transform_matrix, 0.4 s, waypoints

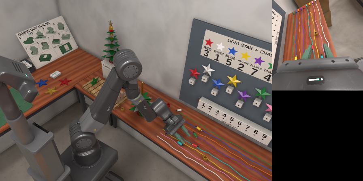R 382 -417 100, -1 -75 -66, -93 25 -27, 40. Base. Camera -365 -581 1112, 62 39 -68, 53 -85 0
matrix: -0.369 -0.929 -0.012 0.382 -0.613 0.253 -0.748 -0.417 0.699 -0.269 -0.663 0.100; gripper: 0.040
base: 0.000 0.000 0.000

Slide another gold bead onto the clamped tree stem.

matrix: -0.105 -0.989 -0.103 0.381 -0.699 0.147 -0.700 -0.549 0.707 -0.002 -0.707 0.049
